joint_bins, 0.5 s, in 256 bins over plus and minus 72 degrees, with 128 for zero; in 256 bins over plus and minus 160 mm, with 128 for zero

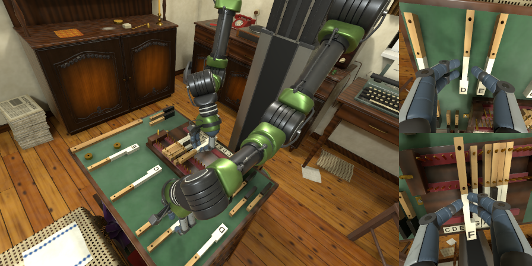R joints -31 6 113 27 -94 127, 445 33 857, 10 -9 -99, -2 -100 9, 6, tips 0 -12 144, 12 11 146, -12 11 146. L joints 2 36 62 40 -98 92, 677 174 829, 0 0 -100, -2 -100 0, 20, tips 0 19 146, 12 -18 147, -12 -18 147. Torso joints 582. Base. Camera 869 364 1397, -58 -47 -66, -70 71 11

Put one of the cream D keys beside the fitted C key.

126 125 127 125 134 128 0 128 128 128 128 128 128 128 128 128 128 127 124 128 132 126 41 128 128 128 128 128 128 128 128 128 128 128 128 128
